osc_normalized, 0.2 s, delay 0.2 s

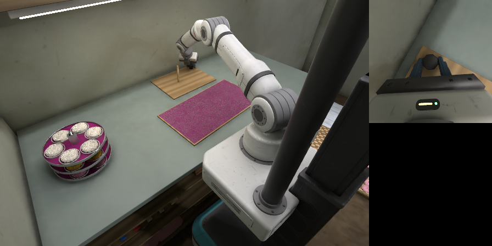R 825 -275 832, 30 -44 -85, -83 -56 0, 39. Base. Camera -183 499 1469, 61 -42 -67, -60 -80 -4

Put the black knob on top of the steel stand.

[-0.005, 0.011, 0.095, 0.000, 0.003, 0.014, 0.51, 0.000, 0.000, 0.000]
